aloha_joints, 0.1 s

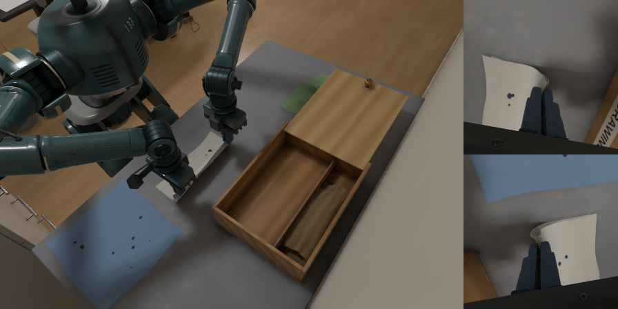R joints 114 36 -119 104 -73 72 150, 448 -154 57, -1 1 -100, -100 -2 1, 3. L joints 116 17 -120 98 -67 67 158, 445 53 57, 1 1 -100, 100 -1 1, 3. Torso joints 257. Base. Camera 833 -355 739, -40 43 -80, 79 62 -6
[2.028, 0.301, -2.100, 1.703, -1.161, 1.172, 2.761, 0.02, 1.993, 0.627, -2.072, 1.816, -1.276, 1.263, 2.610, 0.02, 0.257, 0.000, 0.000, 0.000]

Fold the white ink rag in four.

[1.999, 0.290, -2.111, 1.665, -1.174, 1.161, 2.741, 0.04, 1.964, 0.610, -2.077, 1.777, -1.289, 1.248, 2.591, 0.04, 0.257, 0.000, 0.000, 0.000]
